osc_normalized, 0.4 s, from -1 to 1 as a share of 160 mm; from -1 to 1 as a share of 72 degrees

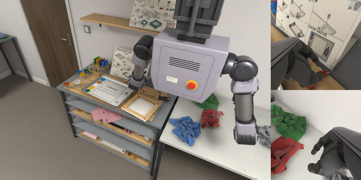R 380 -329 253, -8 0 -100, 100 0 -8, 11, tips 15 28 125, 22 65 126, 5 43 74, -11 40 66, -27 38 59. L 541 453 47, 39 -31 -87, -48 -87 10, 5, tips 15 -32 123, 22 -60 125, 5 -44 73, -11 -40 65, -27 -38 59. Base. Camera -722 -86 1019, 71 34 -61, 44 -90 2

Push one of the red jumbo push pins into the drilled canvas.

[0.000, 0.000, 0.000, 0.000, 0.000, 0.000, 0.76, 0.000, 0.000, 0.000, 0.000, 0.000, 0.000, 0.000, 0.000, 0.000, 0.000, 0.000, 0.000, 0.000, 0.000, 0.000, 0.038, -0.032, -0.147, 0.000, 0.000, 0.000, 0.81, 0.000, 0.000, 0.000, -0.001, -0.010, 0.002, 0.000, 0.000, 0.000, 0.000, 0.000, 0.000, 0.000, 0.000, 0.000, 0.000, -0.002, 0.000]
